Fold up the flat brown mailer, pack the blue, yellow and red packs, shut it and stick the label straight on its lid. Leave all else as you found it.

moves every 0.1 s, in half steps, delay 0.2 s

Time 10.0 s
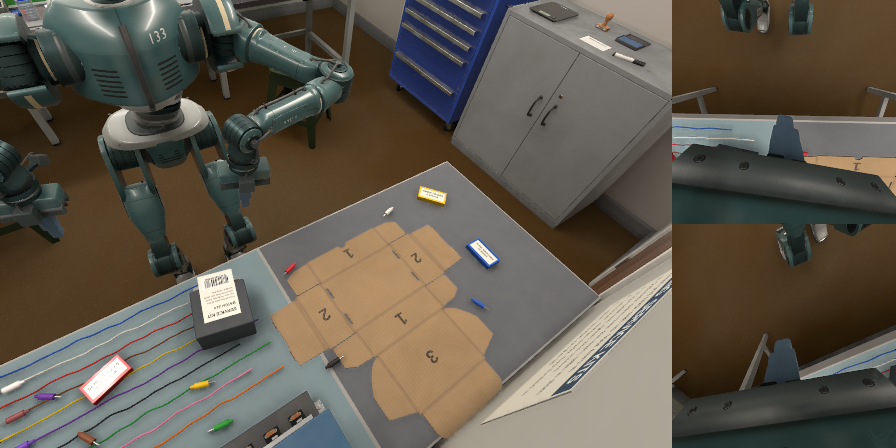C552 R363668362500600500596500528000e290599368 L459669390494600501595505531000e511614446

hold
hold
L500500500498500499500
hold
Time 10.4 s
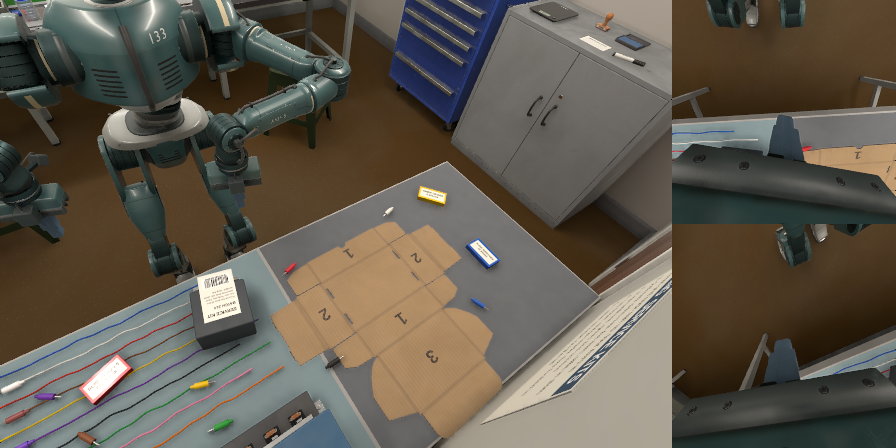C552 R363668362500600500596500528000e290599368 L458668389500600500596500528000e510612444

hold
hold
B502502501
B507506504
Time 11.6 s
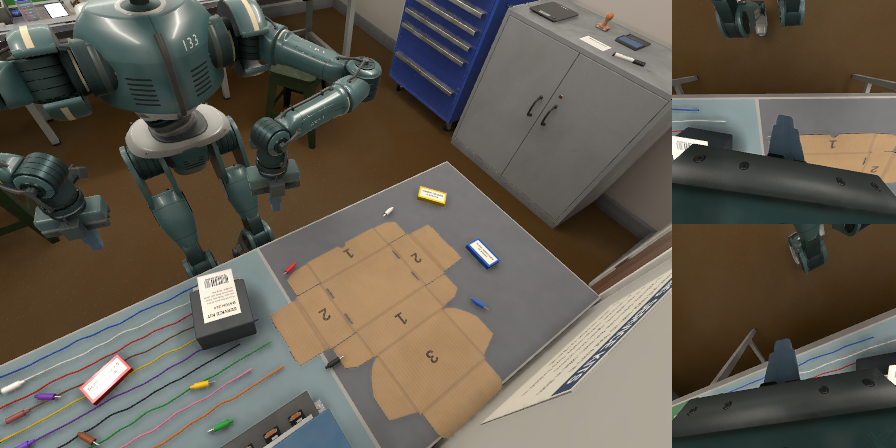C552 R394668353500600500593500536000e320599353 L486668387500600500594500535000e534612446

B541537525
B542538526
B542539526
B542538526
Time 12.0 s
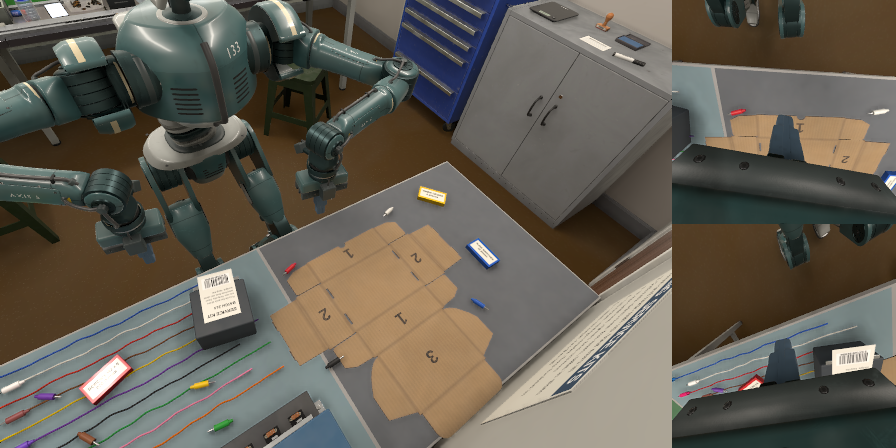C552 R425668346500600500590500543000e351599341 L514668388500600500591500542000e557612450

B542537526
B540536525
B538534523
B535532522
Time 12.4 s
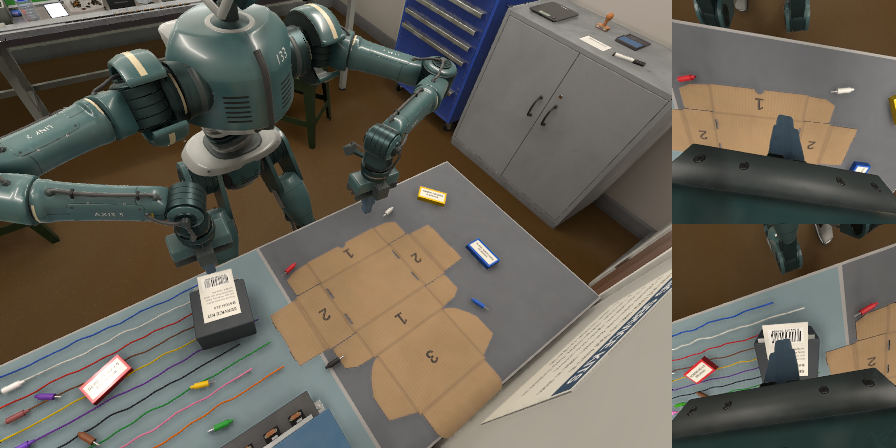C552 R457668342500600500587500550000e384599331 L543668391500600500587500549000e581612456

B532528520
B528525517
L498498499 B524521514
B519517512
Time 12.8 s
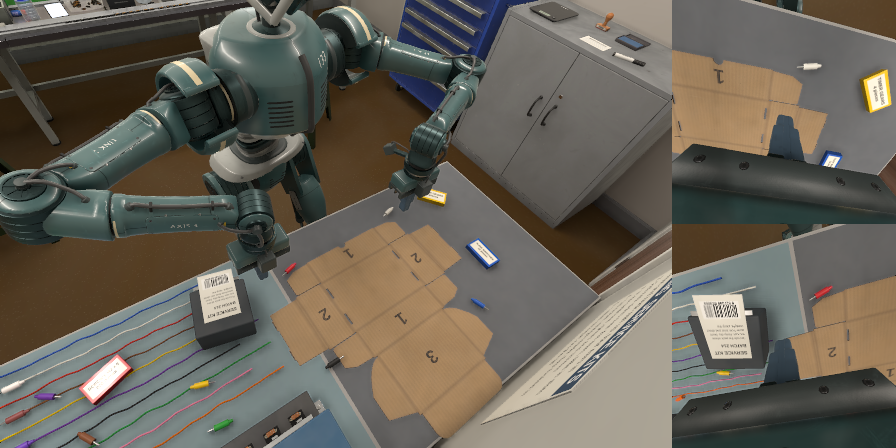C552 R483668341500600500584500555000e411599325 L566668395500600500584500555000e599612462

B514512509
B509508506
hold
hold
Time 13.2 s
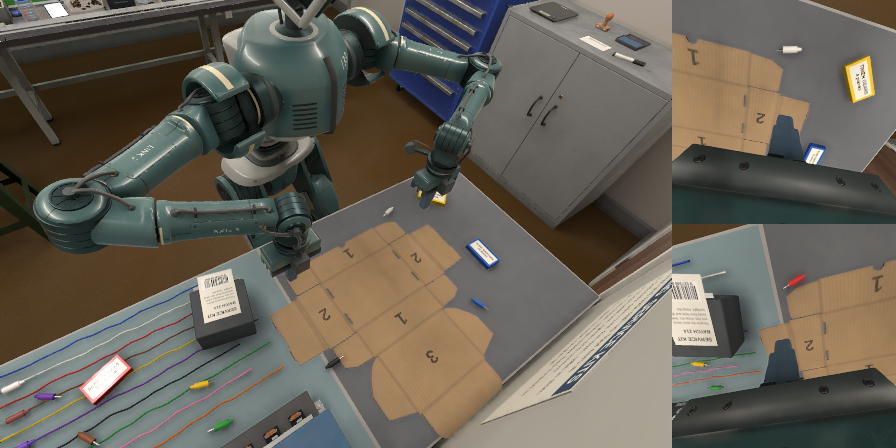C552 R495668341500600500582500557000e423599323 L576668397500600500582500557000e608612465

hold
R492542510 L478542502
R487584519 L460586504
R486600520 L452604504
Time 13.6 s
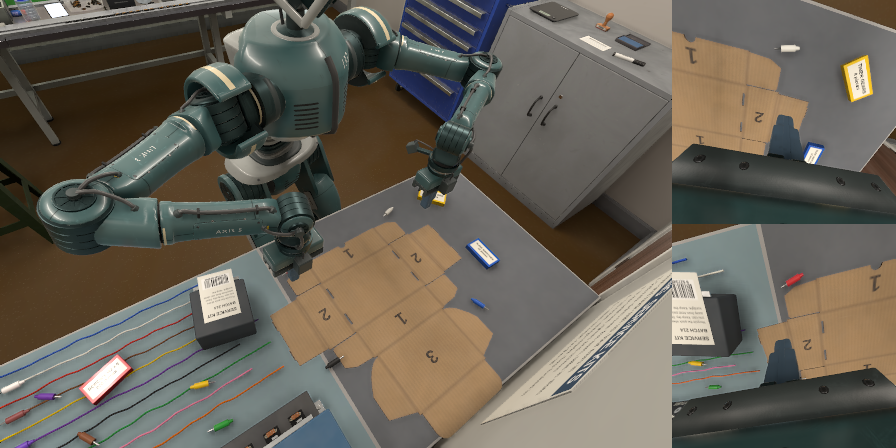C552 R494671342500600500582500557000e423600323 L574671397500600499582500557000e607613464

R487594517e516536491 L458598504
R491578512e513536494 L471582502e496530494
R495558507e510530497 L485562501e491528490
R497538501 L494542500
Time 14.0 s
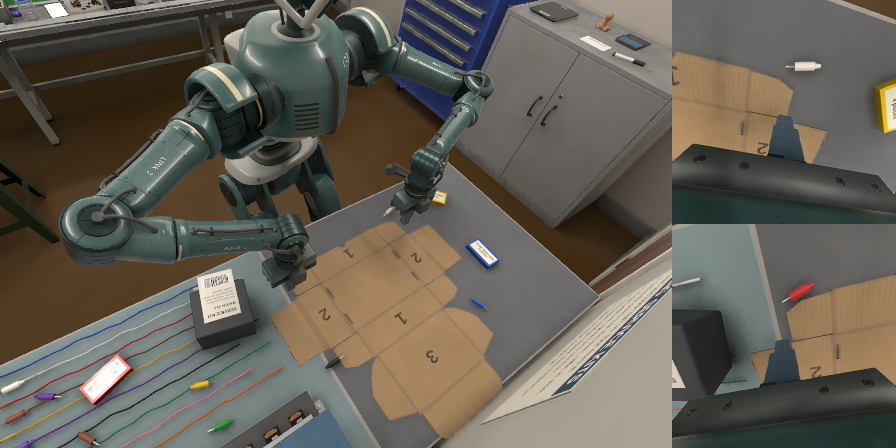C552 R492691345500600500582500557000e427608321 L565692398500600500582500557000e605624461

R499524502 L497528501
R500512500 L500514500
R500506500 L500508500
hold
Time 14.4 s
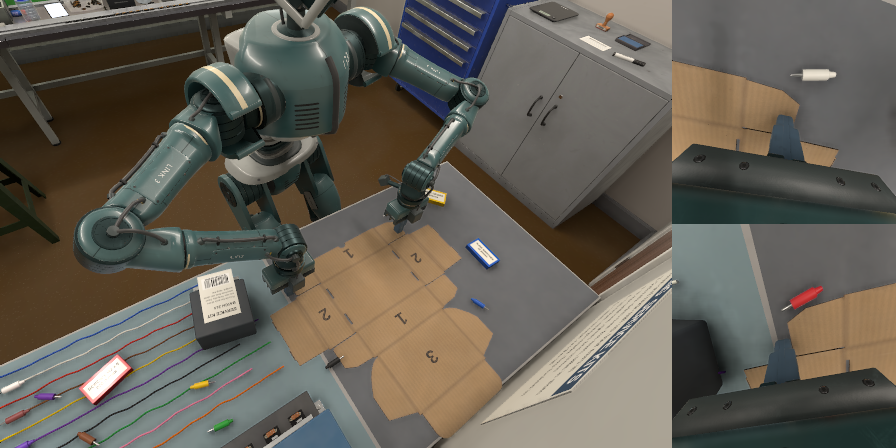C552 R491697346500600500582500557000e428610321 L564698398500600500582500557000e604627460

R500502500
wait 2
R500500504500500500500 L500512500
R504500508 L500516500
R505500508
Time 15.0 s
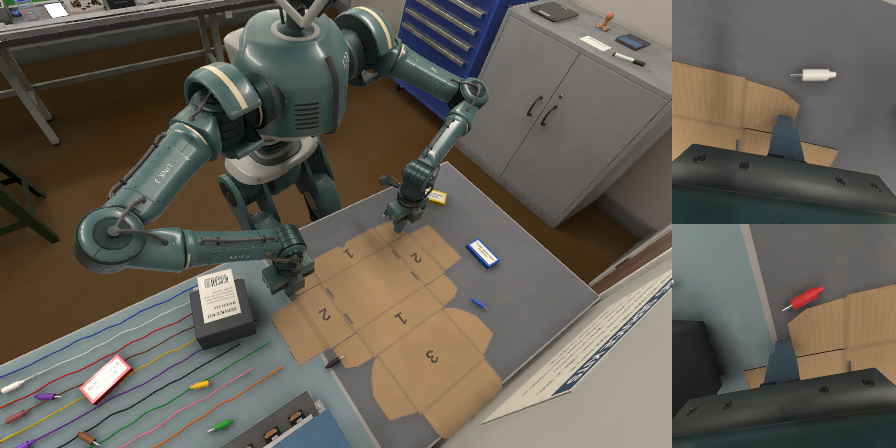C552 R491698346500600500582500557000e428610321 L564698398500600500582500557000e604627460

R508498507
R508492507
R510482508
R512470509
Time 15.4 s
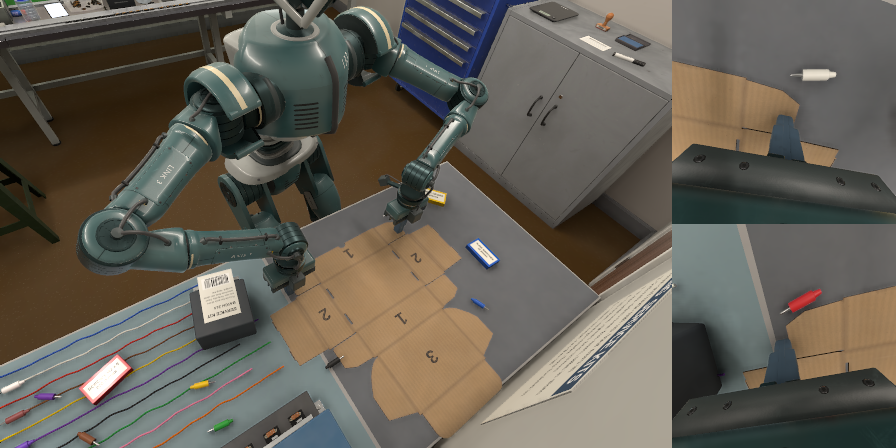C552 R491697346499600499582501557000e430610320 L564698398500600500582500557000e604627460

R517462513
R524456517
R532456523504500495500
R541462528509500486500
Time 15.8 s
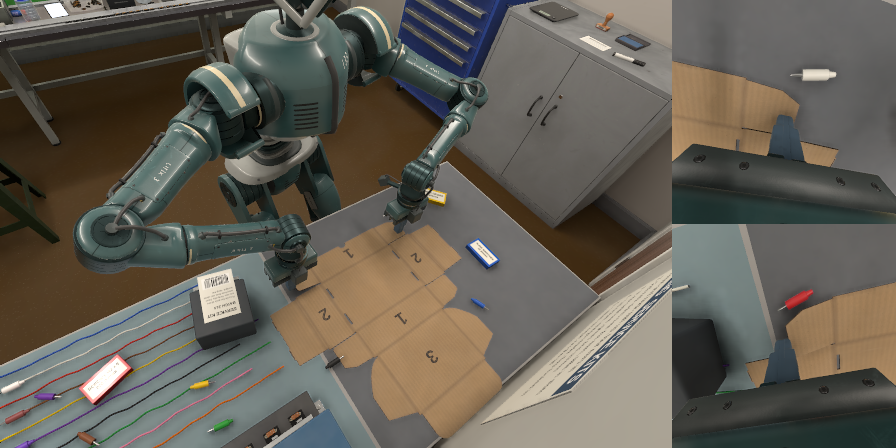C552 R493690348499600499582502557000e430608320 L564698398501600500582500557000e604627460

R546474532516500478500
R551488536520500473500
R550496533519500471500
R550506533519500471500e496506500
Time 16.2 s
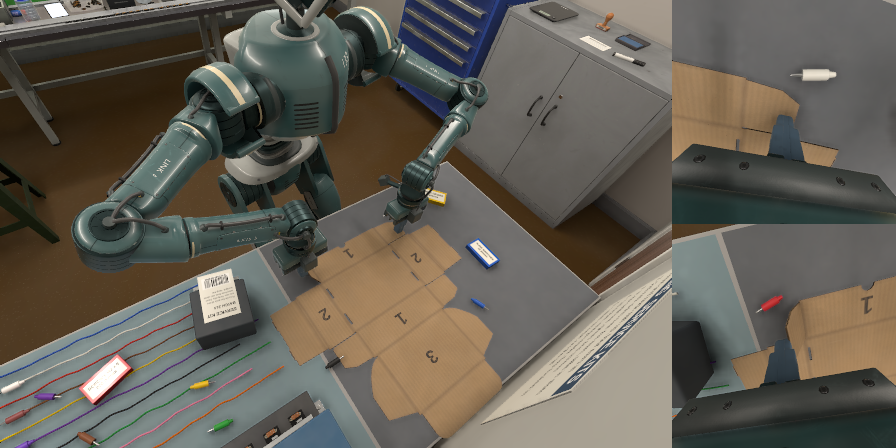C552 R501683353509599506582489556000e430607320 L564698398500600500582500557000e604628460

R548518533520500473500
R545532529517500476500
R538542525513500481500
R527542519508500490500
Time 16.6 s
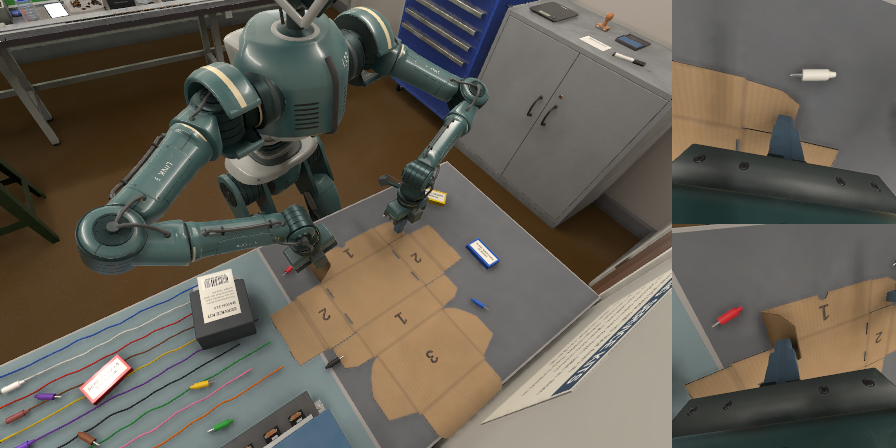C552 R511685360529594520577465553000e430609320 L564698398500600500582500557000e604628460

R519540511
R512530507
R506514502
R492476493493500506500
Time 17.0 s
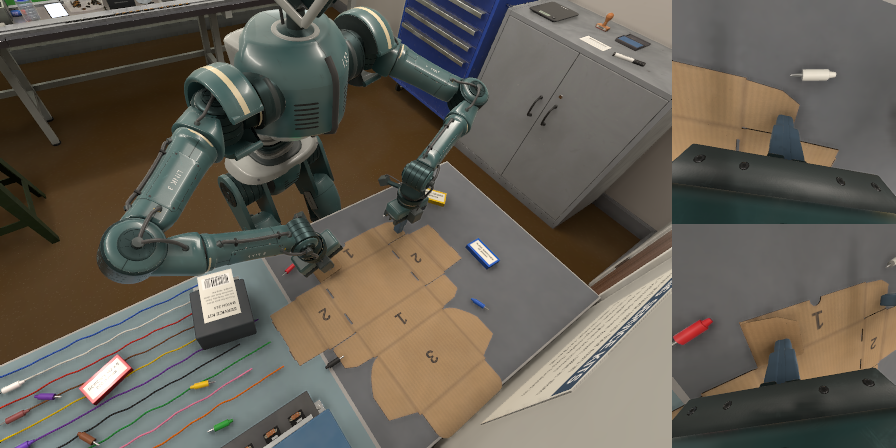C552 R516695364535591524575458551000e437615319 L564698398500600500582500557000e604628460

R480440484488500515500e494464500
R486416486485500522500e515452495
R501420498484500526500e551454489 L500514500e497508501
R520474514481500527500e605474487 L500498500e501494498
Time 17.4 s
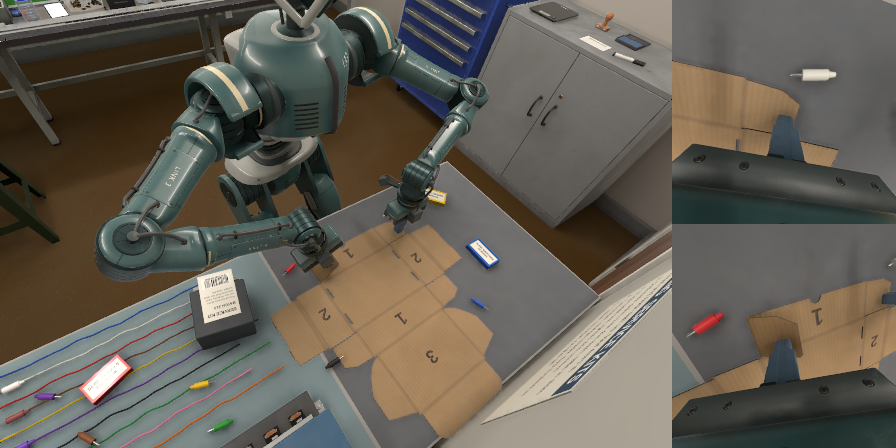C552 R514684362526595517578469554000e437609318 L564698398500600500582500557000e604628460

R534534523481500527500e641500492 L503484503e504490506
R529568519482500525500e633520504 L522484516500500500500e509488527
R513576511484500522500 L540496530e510490542
R503562503489500513500 L532512523e507496532
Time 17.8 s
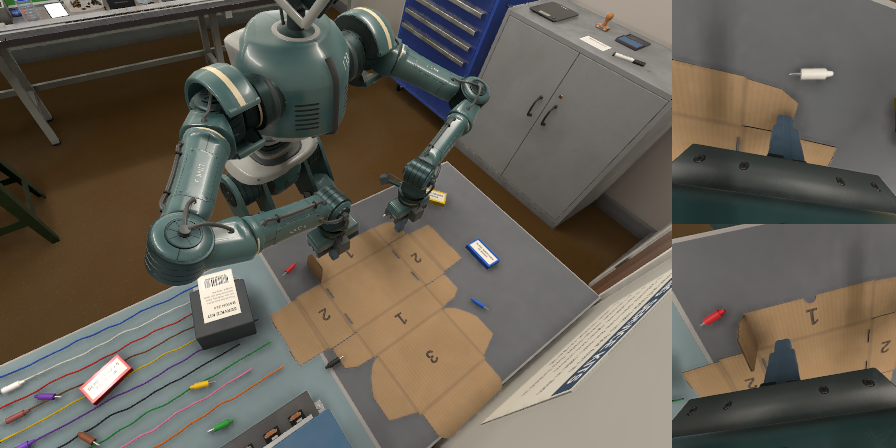C552 R519687365506600504582493556000e462608317 L566696400500600500582500557000e605626462

R500544500 L512520509
R500526500 L500516500
R500514500 L500510500
hold
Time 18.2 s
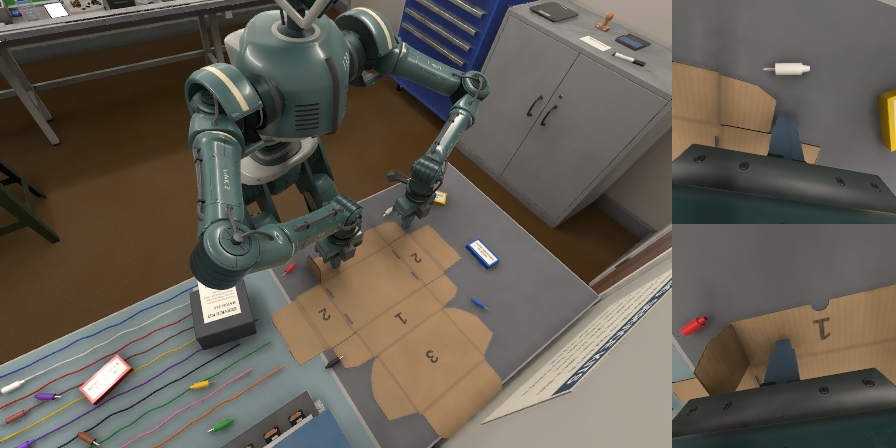C552 R519697366500600499582501557000e470613318 L570699403500600500582500557000e606626466

R500510500
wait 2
R500514500 L492504493
R500518500 L485500488
L483500487
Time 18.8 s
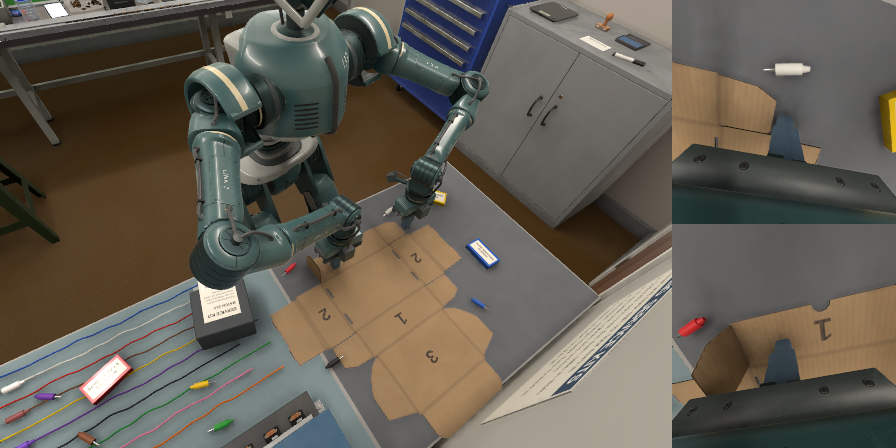C552 R520697366500600499582501557000e470613318 L570699402500600500582500557000e605626466

L488498491
L488492491499502502500
L488482491
L485468488
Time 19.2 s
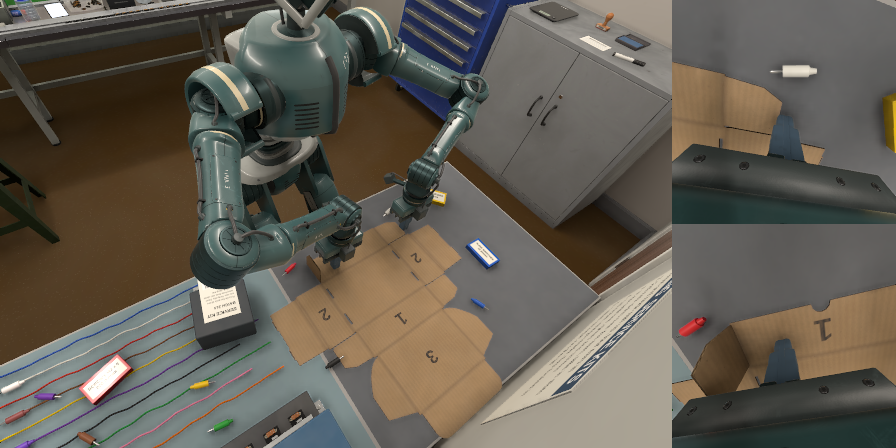C552 R520697366500600499582501557000e470613318 L569699402502600501582498557000e605626464

L480460486
L473458481
L466458477496502505500
L458464470491502514500
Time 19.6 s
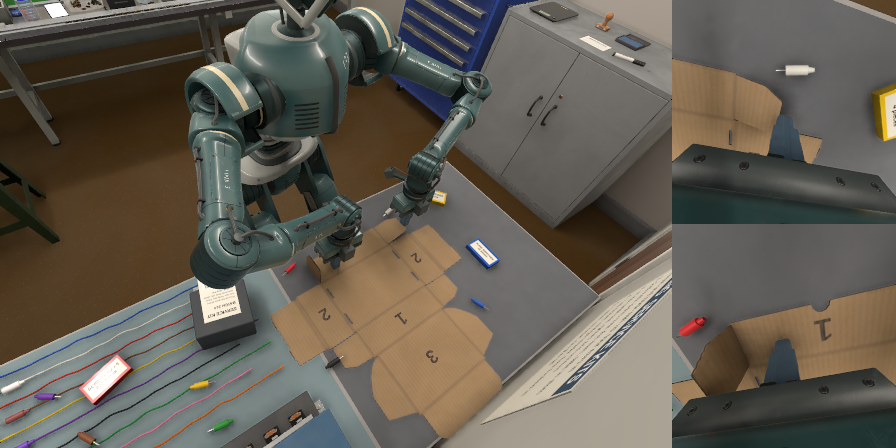C552 R520697366500600499582501557000e470613318 L567691400502600501582498557000e605623462

L452474467485502522500
L449490464481500529500
L452498463479500528500e498516510
R500518500 L453506466479500528500e496524511
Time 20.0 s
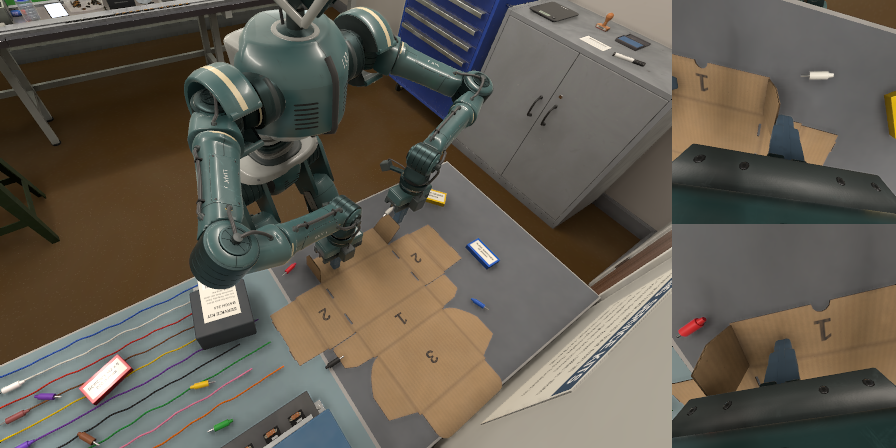C552 R520697366500600499582500557000e470613318 L558684394489599493582513556000e605624461

L453518466481500529500
L459532468485500524500
L465542472487500519500
L473544480
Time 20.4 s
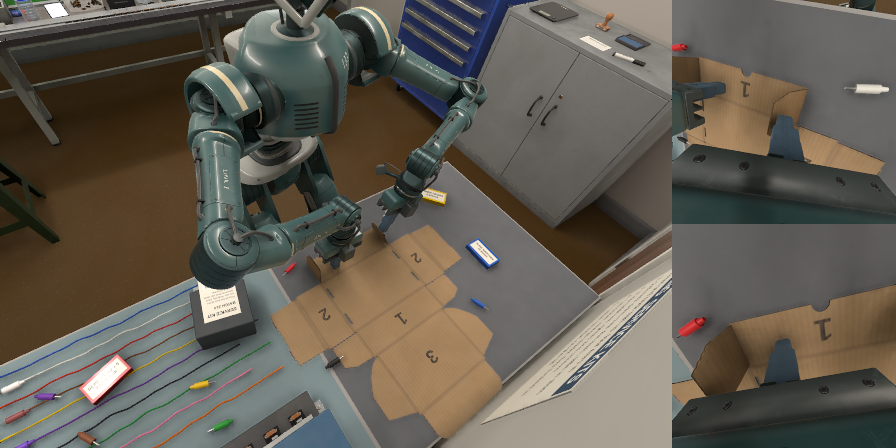C552 R520697366500600499582501557000e470613318 L548688387469593479577537553000e603631462

L482540485497500503500
L489530490
L497514497501500498500
L512476507507500492500
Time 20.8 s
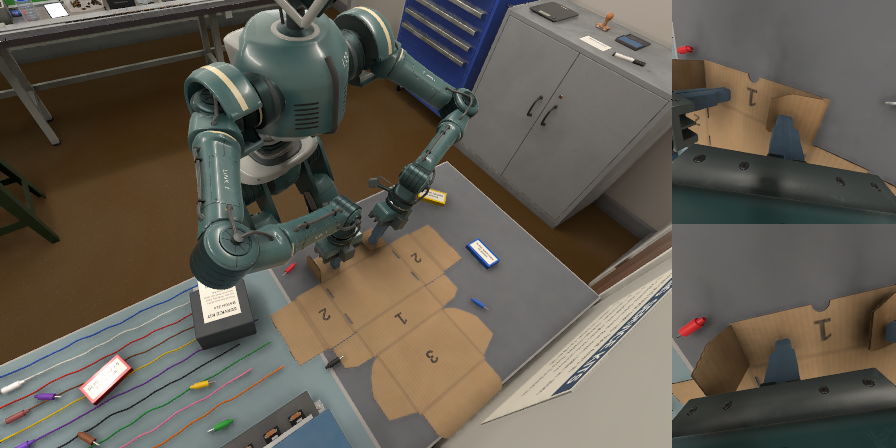C552 R520697366500600499582501557000e470613318 L543696384465591476575542551000e601637461

L524440515512500485500
L527414514514500480500e516432474
R501512496 L526412505517500476500
R505486474 L548436479517500476500
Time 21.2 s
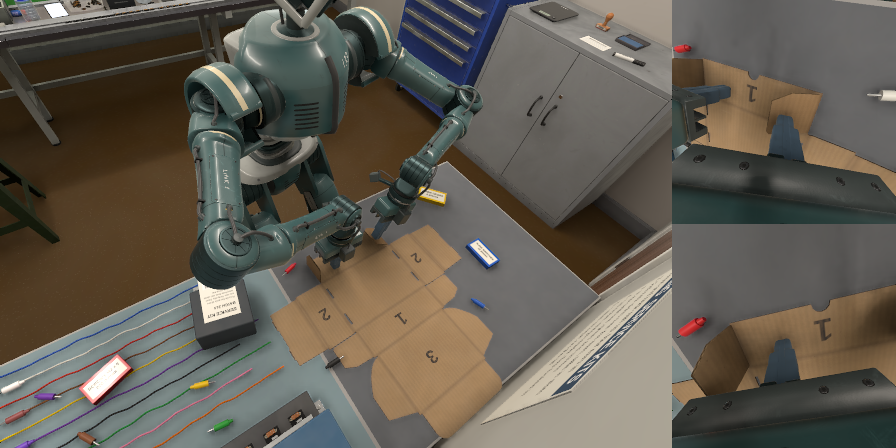C552 R520697366500600499582501557000e470613318 L547685386475595482578531554000e603629458

R511458447 L575468457516500478500
R511458423 L586494446513500483500
R507476407 L586510446509500488500
R506492398e453484495 L588520447506500489500
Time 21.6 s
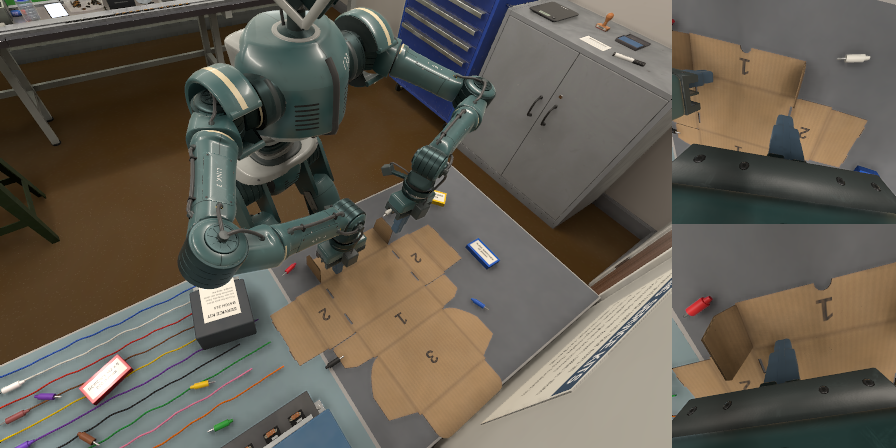C552 R521691356500600499582500557000e463608317 L561676379490599493582512556000e602619448

R506496396e467488498 L588524445505500491500
R506498398500500500500e475490499 L587526444505500491500
R506500398e481498499 L581530447505500491500
R506506398 L570548449503500492500
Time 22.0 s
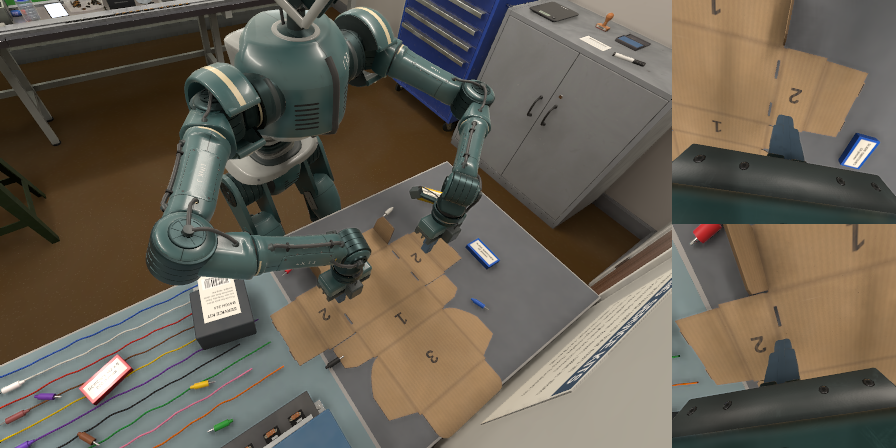C552 R522689334500600500582500557000e455606316 L580681367496600498582504557000e598619440

R505514406 L553564454
R502528430 L530566471
R502536460 L513556488
R502532484 L504542495
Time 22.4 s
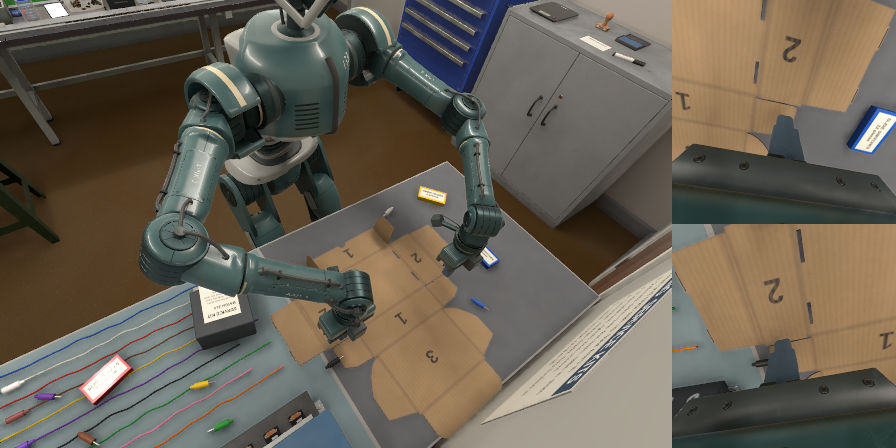C552 R523692314500600500583500556000e454608316 L591692358499600500582500557000e591624431

R501524496 L501528498501500498500
R500516500500500500500 L500518500
R500512500
L501506498
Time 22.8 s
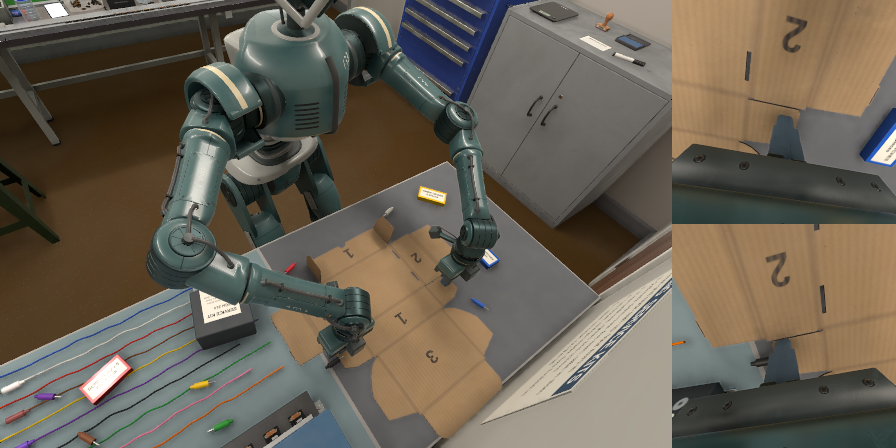C552 R523697312501600500582500557000e455610316 L592699357500600500583500556000e588627430

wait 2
R507510515 L505506515
R512508530 L511506528e525494531
R515508535 L512506530
R509506527 L511502521
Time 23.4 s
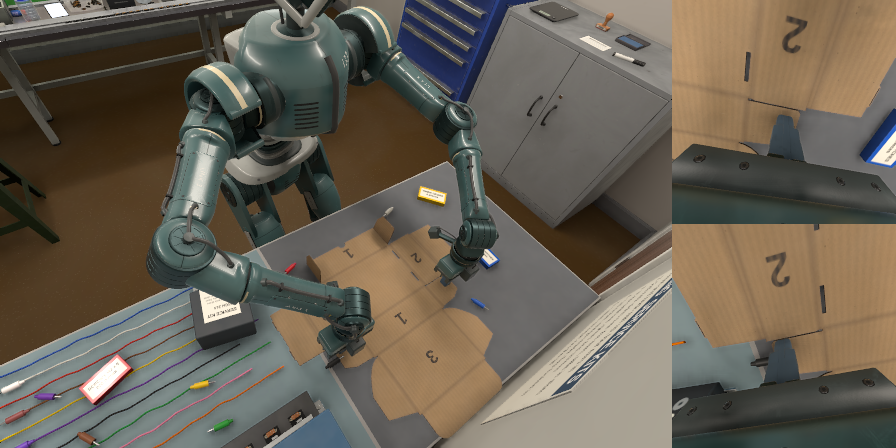C552 R523697312500600499583500556000e456610316 L592699358500600500583500556000e591626432

R506506519 L508492512
L511482506
L527486514
L541500528
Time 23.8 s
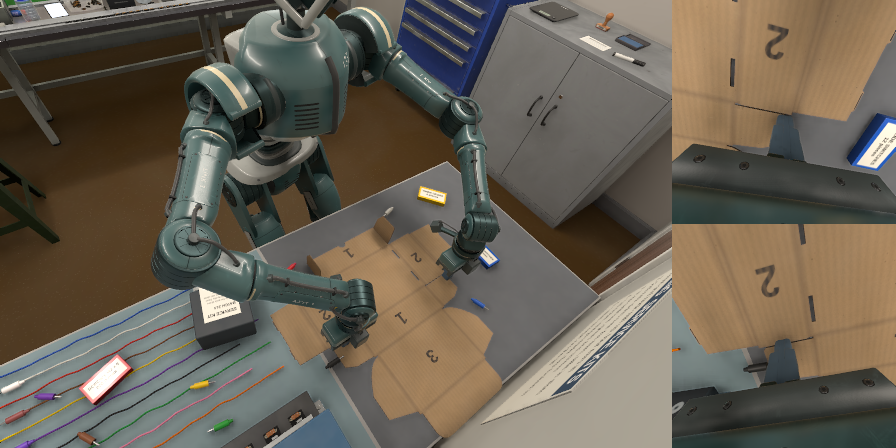C552 R525697316500600499583500556000e457610316 L594698362500600500582500557000e593625435

L532514523
L512520507
L502518501
L498512499
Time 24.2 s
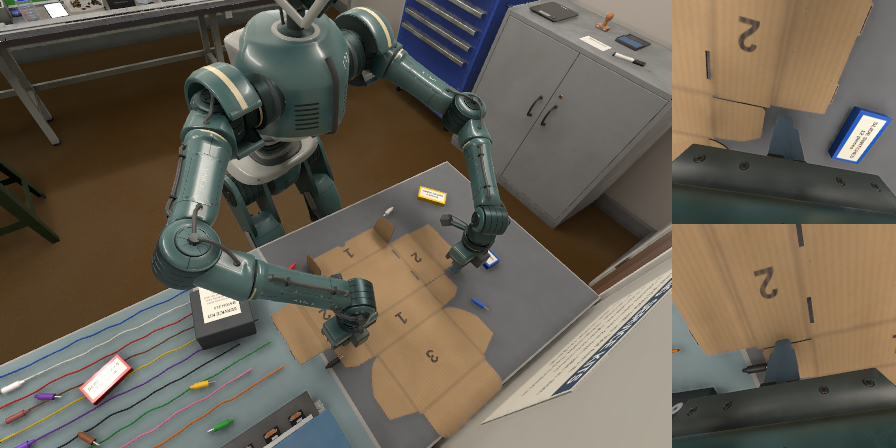C552 R525697316500600499583500556000e457610316 L601698366500600500582500557000e595626439

hold
hold
R499512504 L488502487
R496518500502498501500 L477500476
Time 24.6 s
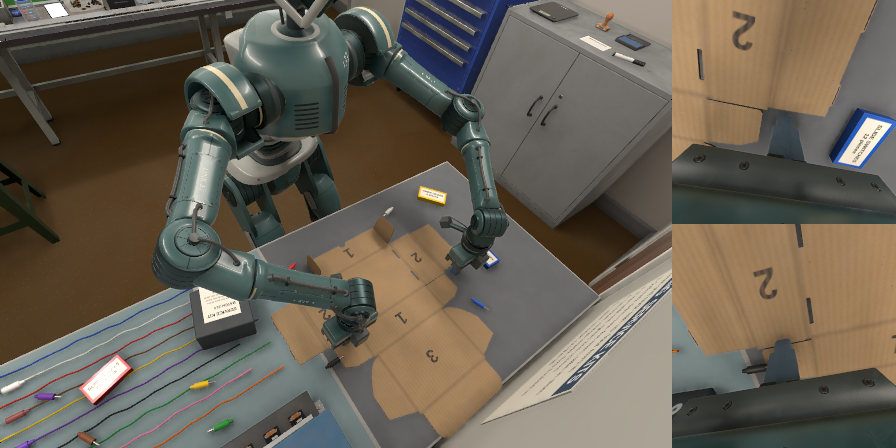C552 R525697316501600499583500556000e457610317 L600699366500600500582500557000e595626438

L475498476
L483498483
L489500490
L487500489
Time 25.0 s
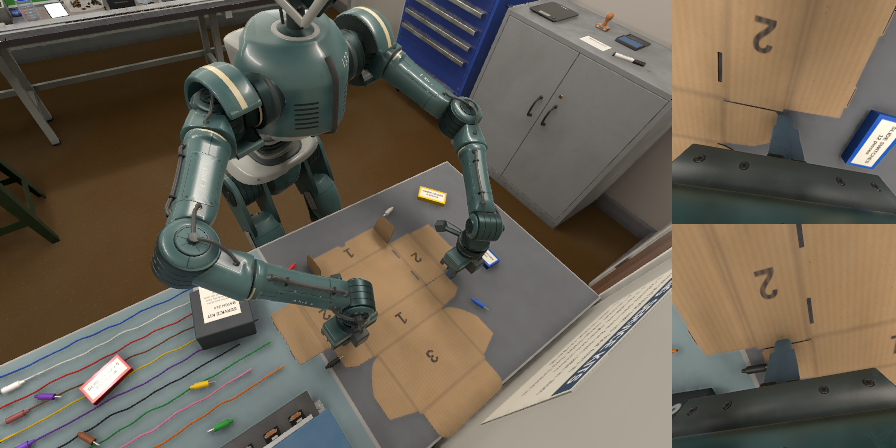C552 R525697316501600500582499557000e457611317 L596699363500600501582499557000e593627435

L487492489
L486482486497500503500
L482470485
L478464484e504476495
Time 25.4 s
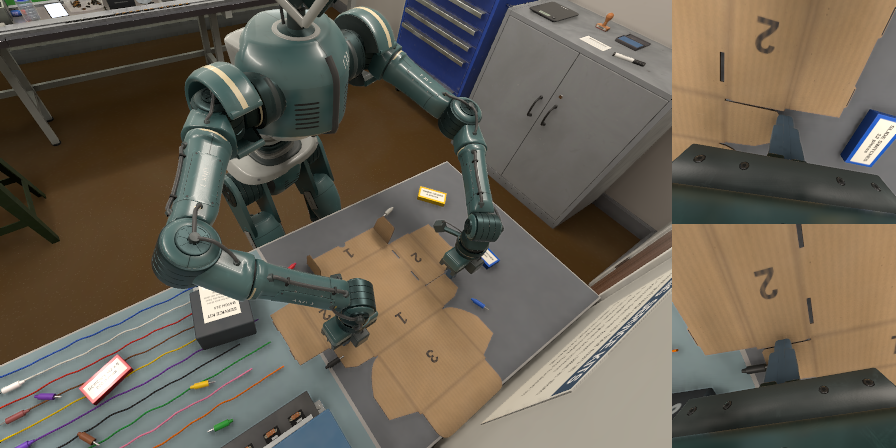C552 R525697316501600500582500557000e457611317 L596698363502600502582498557000e592626435

L472460479
L465458474496502505500
L457464467491502512500
L451476465486502520500
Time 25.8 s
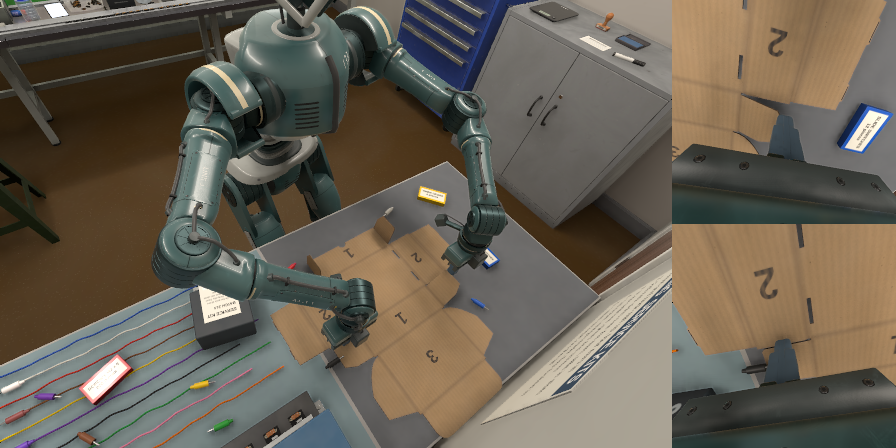C552 R525697316501600500582500557000e457610317 L593688360501600501582499557000e593621433

L448492462481502527500
L446506461479502528500
L448522462479500528500
L453538466481500529500
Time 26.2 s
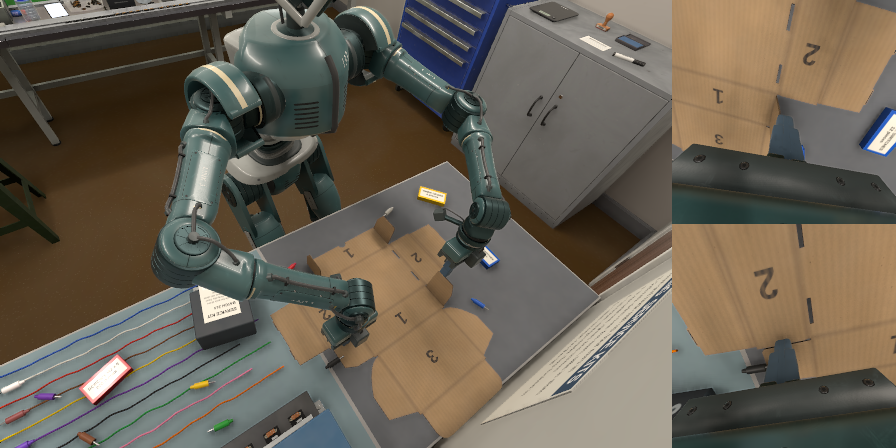C552 R525697316501600500582499557000e457611316 L584682354487599490581516556000e593621433

L460552470485500524500
L468562476491500518500
L475556480
L480540484497500501500
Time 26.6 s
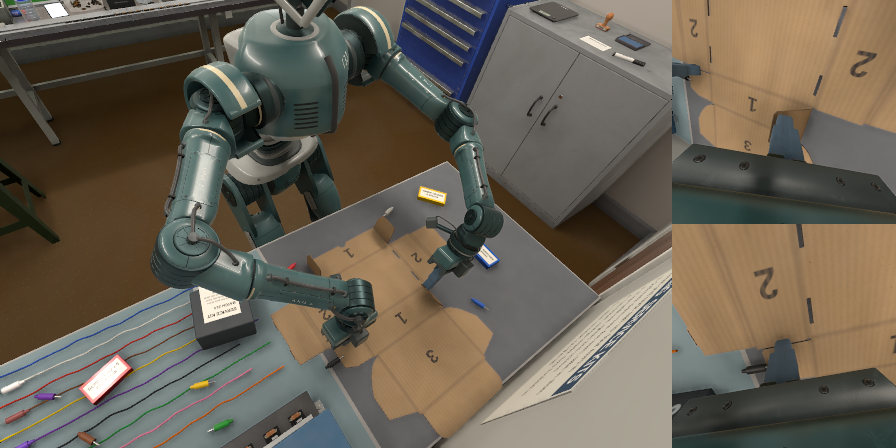C552 R525697316501600500582499557000e457611316 L573690347466591477575541552000e589632433

L489532490
hold
L511478506507500492500e510474497
L522440515513500483532e522448499
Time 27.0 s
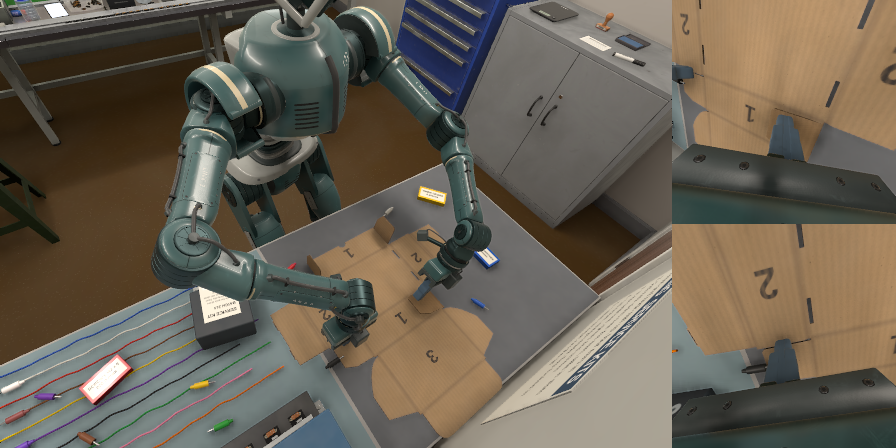C552 R525697316501600500582499557000e457611316 L570696345466591476575542551000e587635432

L519414511516500478500e516432491
L511416506517500476500
L517442506518500475500
L531478514520498473500
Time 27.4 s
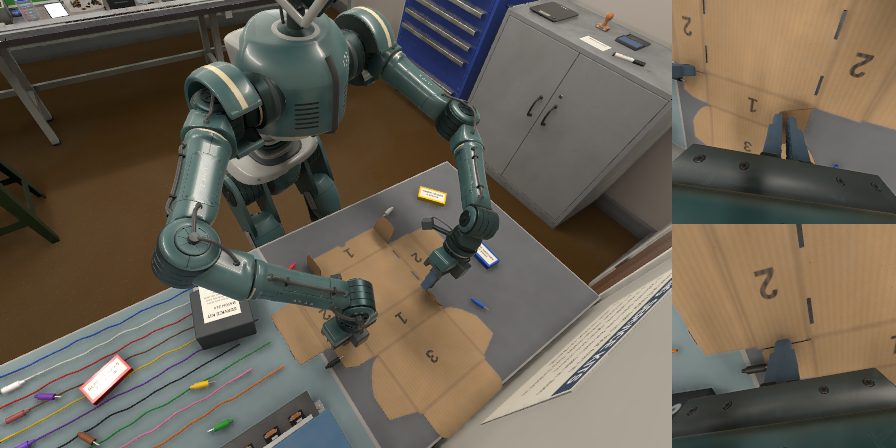C552 R525697316501600500582499557000e457611316 L574681347480597486580525555016e589622429

L537508516520498475500
L534526512516500478500
L521550506509502486500
L506566500
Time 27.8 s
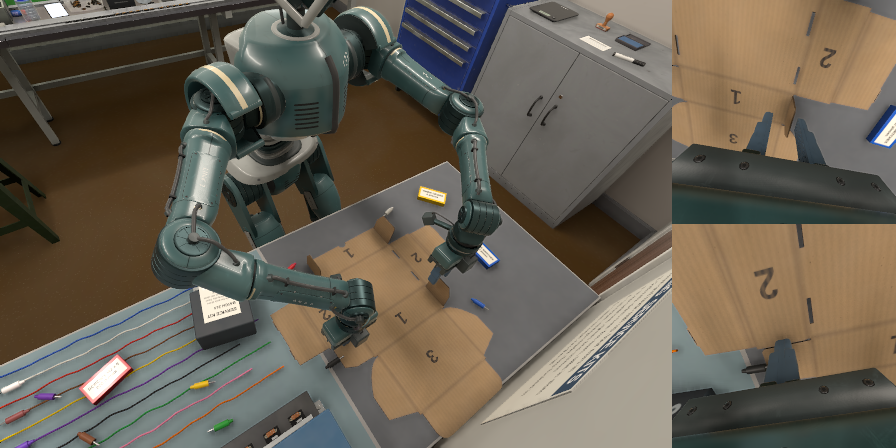C552 R525697316501600500582499557000e457611316 L581680350498600499582502557032e587618425

L499562497
L499544497
L501528498
L501516498
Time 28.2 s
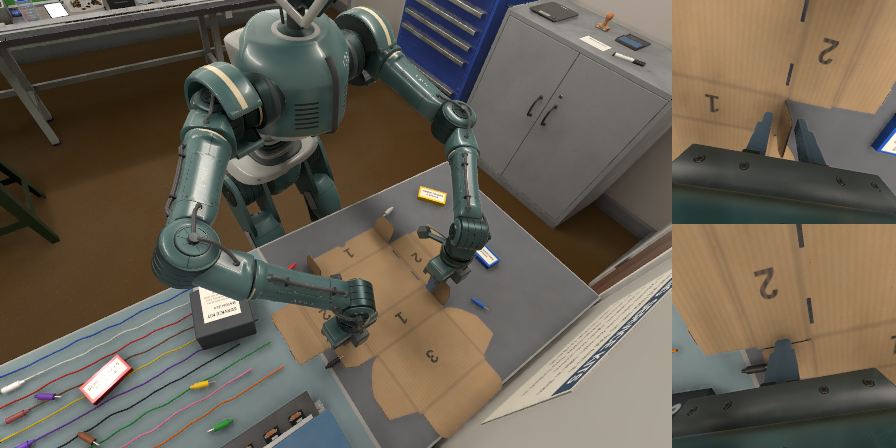C552 R525697316501600500582499557000e457611316 L582692350500600500582500557032e584623424

hold
hold
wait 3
L503502497
hold
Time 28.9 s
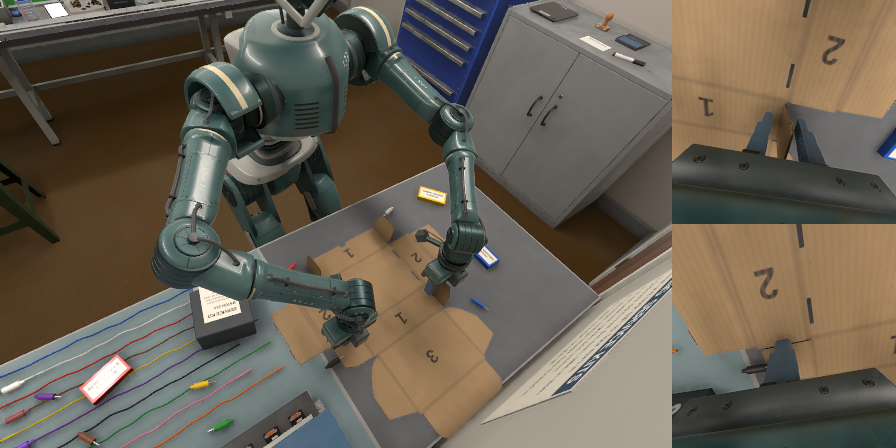C552 R525697316501600500582499557000e457611316 L581694350500600500582500557032e584624424

hold
hold
L501516496502500501468
L503526492
L502522494500500500500
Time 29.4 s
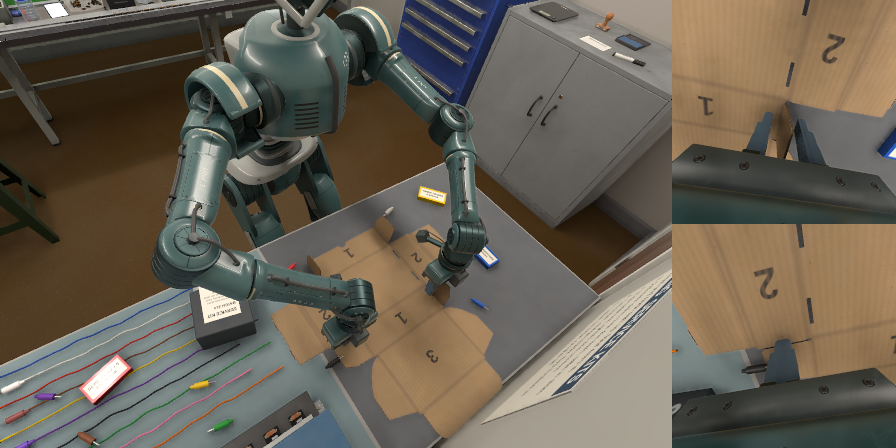C552 R525697316501600500582499557000e457611316 L582694350500600500582500557032e584624424

R496516499
R492498497e498490499 L501502498
R491482495
R490480492500502500500 L504500506
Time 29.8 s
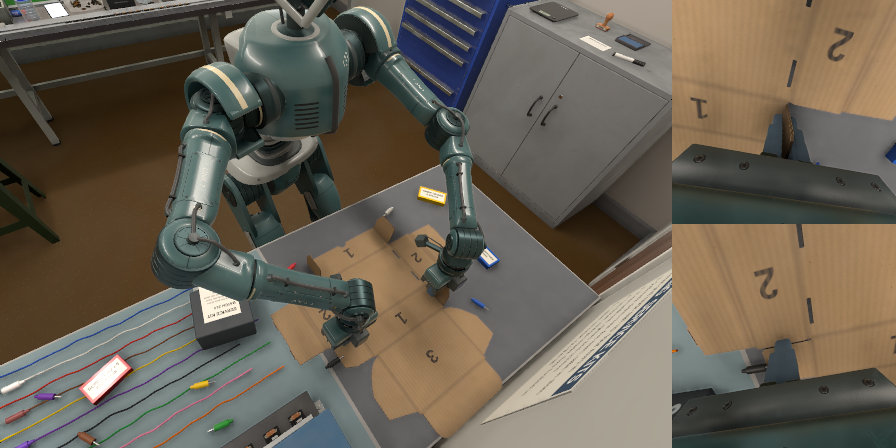C552 R525697316501600500582499557000e457610316 L582697349500600500583500556003e582626423

R486492491 L503500514e515492512
R481502489 L504502518
R480504486 L503500520
R481504489 L503500520
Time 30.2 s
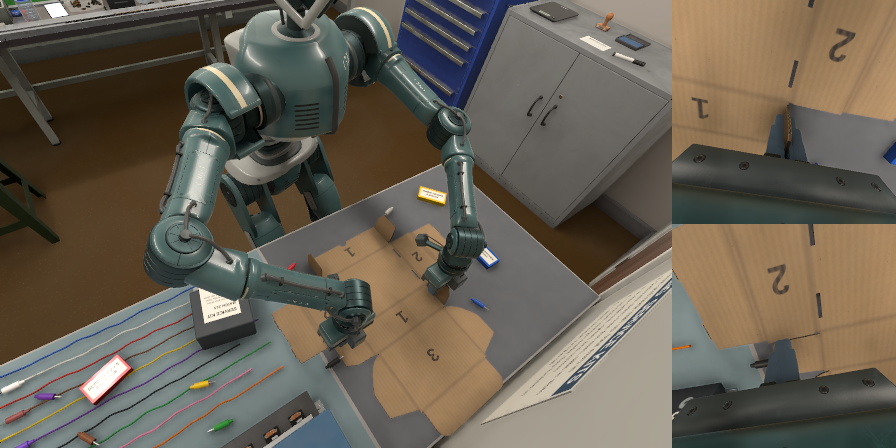C552 R522694314500600500583500556000e453608316 L582697351500600500582500557002e584625425

R488504491 L501500513
R493512495 L500500506
R498520499 L499500502
R500520500
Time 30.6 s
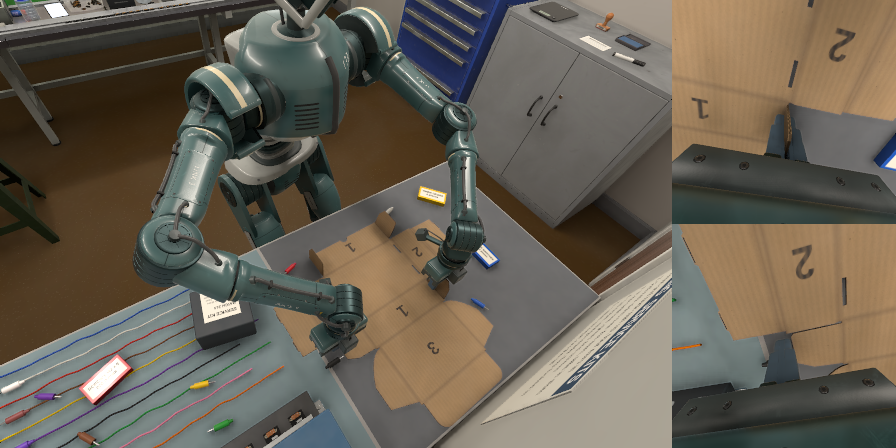C552 R519695312500600500583500556000e451609316 L583697354500600500582500557002e587625428

R500512500
hold
hold
R506504502 L501508498
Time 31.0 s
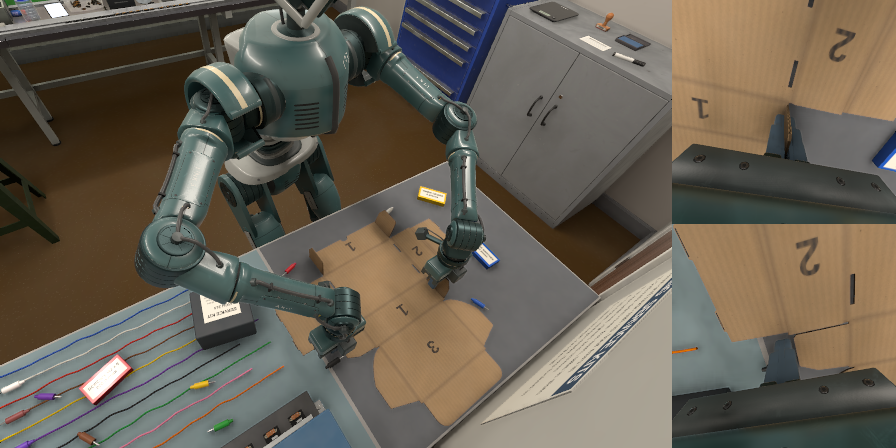C552 R519697312501600500583500556000e451610316 L583697355500600500582500557002e587625428

R513502505 L501514498
R517500506500498500500 L500514500
R513500505
R511492504
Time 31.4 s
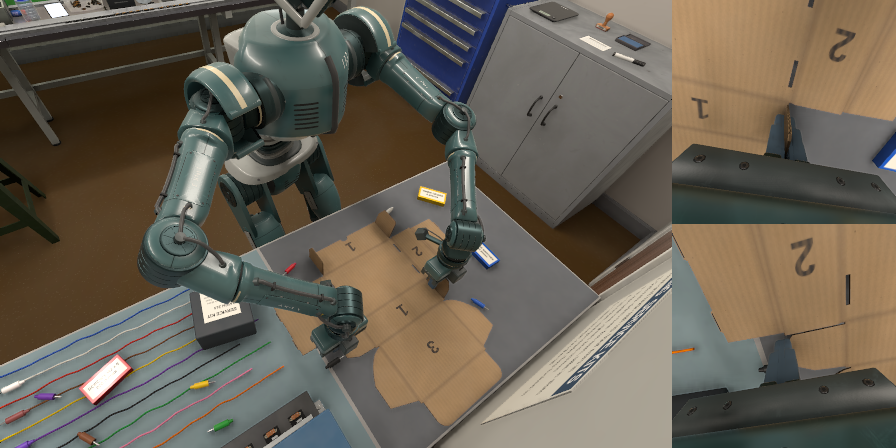C552 R520697313500600500582500557000e453610316 L583697355500600500582500557002e587626427

R513482505
R514470507
R520462509
R527456514
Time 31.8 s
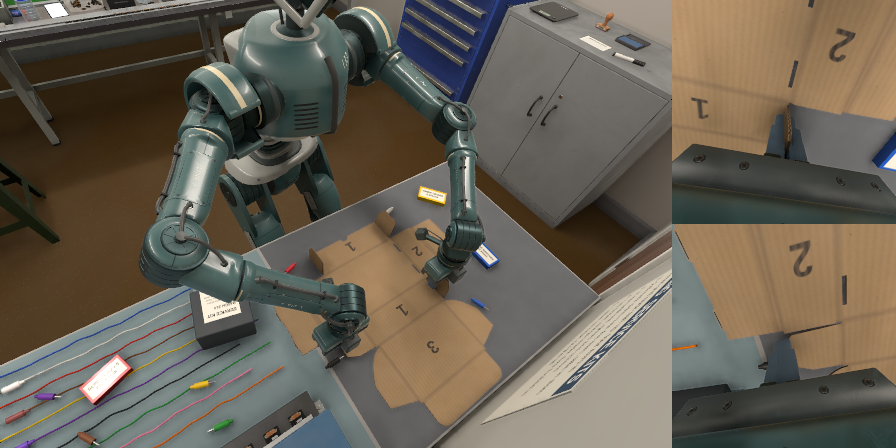C552 R520695313499600499582501557000e453609316 L583697355501600500582499557002e587626427

R533454521e513478500
R543462527509500488500e506486500
R548474531515500478500e496494500
R553492535519500471500
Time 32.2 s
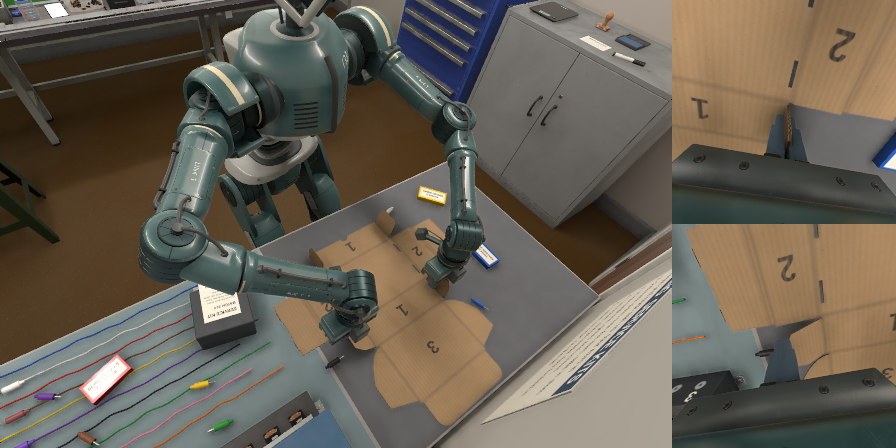C552 R525684316501600501582499557000e454605316 L583697355500600500582500557002e587625427

R550498533519500471500
R548508533521500472500
R548518533520500473500
R545532529517500476500
